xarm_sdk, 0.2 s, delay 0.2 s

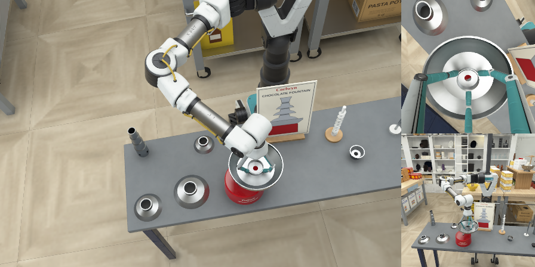R 525 -254 168, 0 0 -100, -29 96 0, 54, tips 0 -33 198, 28 17 199, -29 19 199. Base. Camera 1087 -431 1519, -49 1 -87, 21 97 -11
arm.set_servo_cartesian([525.5, -254.2, 167.5, 179.9, 0.0, -163.0])
arm.set_gripper_position(264)
arm.move_thumb(0.0, -33.3, 198.4)
arm.move_index(28.0, 16.8, 199.1)
arm.move_middle(-29.4, 18.5, 199.2)
base.move(0.0, 0.0, 0.0)

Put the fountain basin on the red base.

arm.set_servo_cartesian([525.6, -304.0, 135.7, 180.2, -0.2, -163.0])
arm.set_gripper_position(193)
arm.move_thumb(0.0, -2.0, 189.2)
arm.move_index(-8.4, -5.2, 184.4)
arm.move_middle(8.7, -7.8, 183.7)
